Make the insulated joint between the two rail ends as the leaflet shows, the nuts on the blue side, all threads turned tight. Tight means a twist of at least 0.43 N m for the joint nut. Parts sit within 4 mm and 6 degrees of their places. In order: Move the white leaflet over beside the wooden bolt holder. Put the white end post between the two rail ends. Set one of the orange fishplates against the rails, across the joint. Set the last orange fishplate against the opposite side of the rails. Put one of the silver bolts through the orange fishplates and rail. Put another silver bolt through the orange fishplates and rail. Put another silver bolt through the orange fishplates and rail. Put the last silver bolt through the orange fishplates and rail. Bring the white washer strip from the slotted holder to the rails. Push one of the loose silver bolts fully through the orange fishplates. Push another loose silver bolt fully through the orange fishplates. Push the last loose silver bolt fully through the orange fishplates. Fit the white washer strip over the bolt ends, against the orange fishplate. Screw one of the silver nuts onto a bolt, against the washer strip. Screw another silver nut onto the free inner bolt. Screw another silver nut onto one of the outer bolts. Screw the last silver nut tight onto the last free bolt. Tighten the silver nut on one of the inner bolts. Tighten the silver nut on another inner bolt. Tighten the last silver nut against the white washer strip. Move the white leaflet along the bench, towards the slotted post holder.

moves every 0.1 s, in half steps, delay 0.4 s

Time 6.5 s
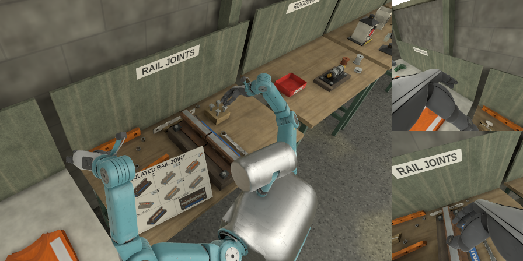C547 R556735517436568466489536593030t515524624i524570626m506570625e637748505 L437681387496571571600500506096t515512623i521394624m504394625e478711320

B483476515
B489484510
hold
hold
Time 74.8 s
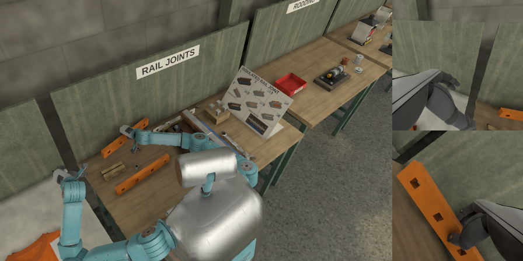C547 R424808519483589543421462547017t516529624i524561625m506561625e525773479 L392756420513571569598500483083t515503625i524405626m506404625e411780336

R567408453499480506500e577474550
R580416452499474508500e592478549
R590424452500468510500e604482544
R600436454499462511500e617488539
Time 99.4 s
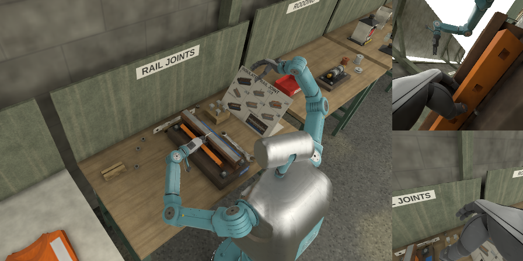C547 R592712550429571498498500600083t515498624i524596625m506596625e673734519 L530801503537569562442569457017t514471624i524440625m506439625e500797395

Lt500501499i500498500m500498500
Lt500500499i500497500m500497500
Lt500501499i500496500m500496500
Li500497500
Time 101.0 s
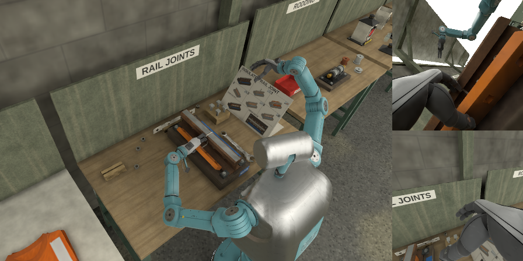C547 R591712550430571498498500600083t515498624i524596625m506596625e673734519 L529799502543562566447576463072t516503624i523419626m506412623e501798395

L515488509506504492500t499494501i502471494m500516504
L508494506501504494500t500491501i501504501m500511502
L507498505499504496500t500490502i500514504
L508498506497502497500t501491501i500515503
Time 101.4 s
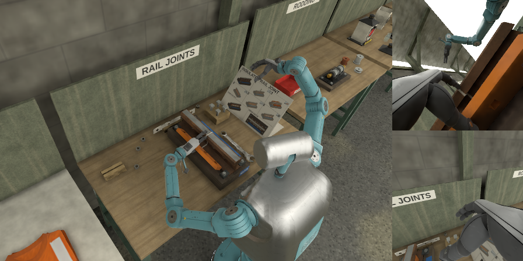C547 R591712550430571499498500600083t515498624i524596625m506596625e673734519 L529796502549552570452583472096t516512623i523402625m506390622e504802395

L507498505497502497500t501493501i500508501
L507498505497504497500t501492501i500503500
L508498506497504497500t502492501
L508498506497502497500
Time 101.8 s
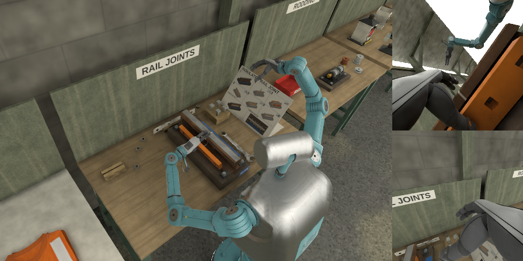C547 R592712550429571499498500600083t515498624i524596625m506596625e673734519 L531794503553550569454585473090t514506623i524399625m506404625e506802397

L508500506497502497500t502493501
L509502508t502494501
L511504507499502498500t502495501
L511504507497502500500t502495501
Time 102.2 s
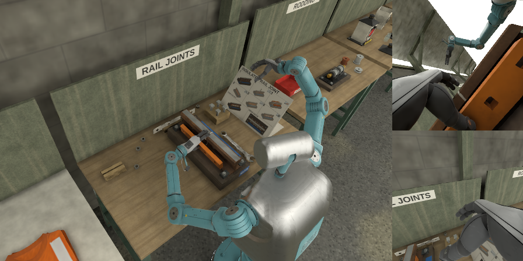C547 R592712550429571499498500600083t515498624i524596625m506596625e673734519 L532794504555551566455585472084t514503624i524404625m506404625e506802399

L509504508t502496501
L508504506499502498500t503497501
hold
Lt503498501
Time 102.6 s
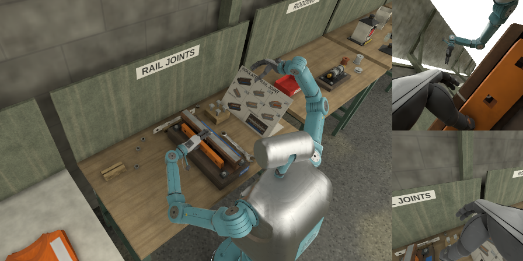C547 R592712550429571499498500600083t515498624i524596625m506596625e673734519 L533794504555552565455585471081t514500624i524404625m506404625e506801400

hold
hold
Lt502498501
L504502502
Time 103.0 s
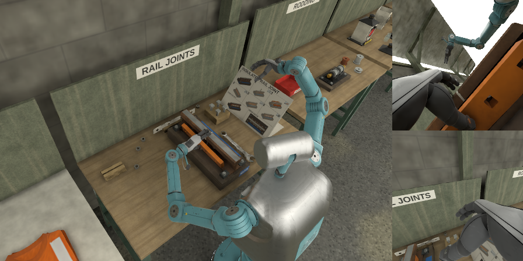C547 R592712550429571499498500600083t515498624i524596625m506596625e673734519 L533794505556553564455584470082t515501624i524404625m506404625e506801401

hold
L504500502t501499500
L505496503
L508494506
L509492508t500498500
L509492508
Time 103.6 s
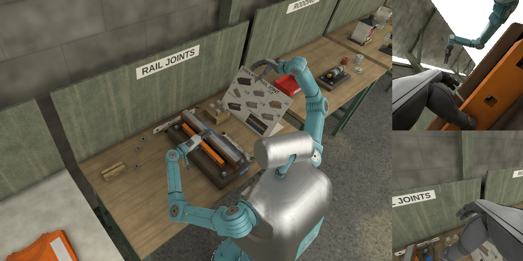C547 R592712550429571499498500600083t515498624i524596625m506596625e673734519 L534794505556552564455584470082t516501625i524404625m506404625e506801401

L509494508
L509498508
L509502508
L509502508t499497500
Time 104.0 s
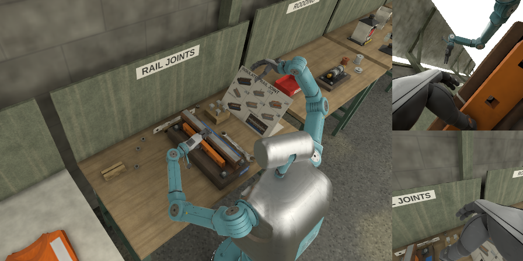C547 R592712550429571499498500600083t515498624i524596625m506596625e673734519 L535793506556553564455584470084t516503624i524404625m506404625e506800402

L510502510
L512502511
L510502510
L510504510t500498501
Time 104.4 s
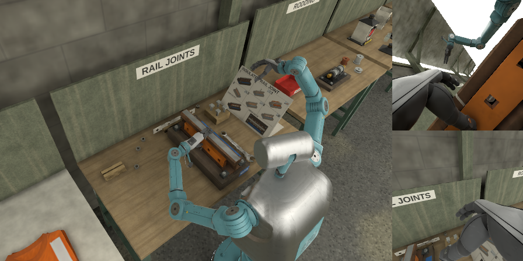C547 R592712550429571499498500600083t515498624i524596625m506596625e673734519 L536793508556552564455584470083t516503624i524404625m506404625e507800403

L509504508
Lt500498501
hold
hold
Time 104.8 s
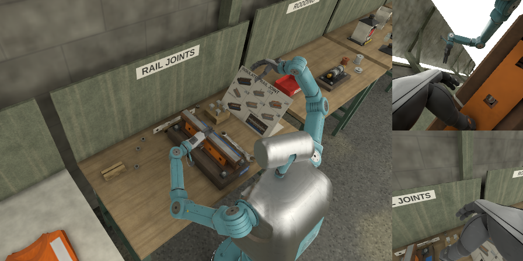C547 R592712550429571499498500600083t515498624i524596625m506596625e673734519 L538793509556552564455584470083t515502624i524404625m506404625e508800405

L488492489t500501500i500506500m500505500e488494489
L471476474i500512500m500510500e475490476
L459454466500498500500i500514500m500512500e466482468
L455436464497492503500t500502499i500514500m501512500e458472462
L447430463486474509500i500506500m501512500e439448439
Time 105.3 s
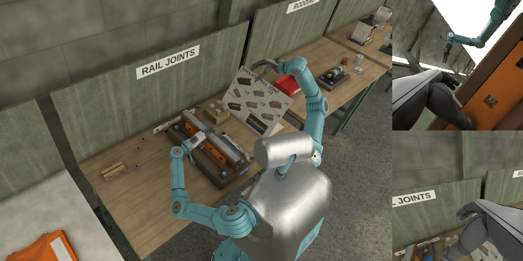C547 R592712550429571499498500600083t515498624i524596625m506596625e673734519 L539793510556553564455584470083t515502625i524404625m506404625e508800405

L442434464475456513500t500501500i500505500m500505500
L446450472470450514500i500503500m500505500
L452468482472452513500t500489501i499504500m500502499
L454480491472454510500t500494500i500502500m500502500
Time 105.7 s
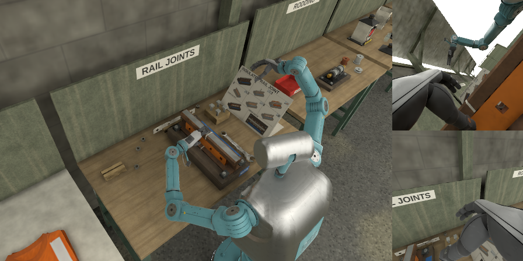C547 R592712550429571498498500600083t515498624i524596625m506596625e673734519 L531784504554554565455584468071t515503625i524418625m506416625e501796399

L455486498471454508500t500491499
L453490502472454507500t500491499
L455494506475456507500t500489499
L462498508477462506500t500496500i500501500m500501500
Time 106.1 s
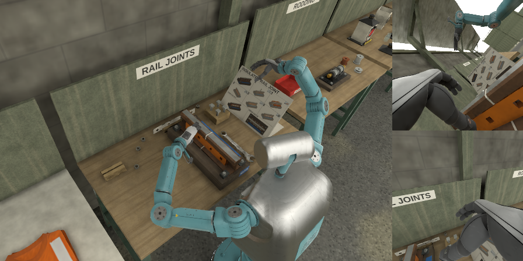C547 R592712550429571499498500600083t515498624i524596625m506596625e673734519 L519774498525571566462570439064t515503625i524424625m507424625e487776385

L477498506485476504500t501484499i499508499m500508498
L490498503496490501500t500496500i500500501m500501500
Lt500498500i500499500
Lt500501500i500496500m500496501
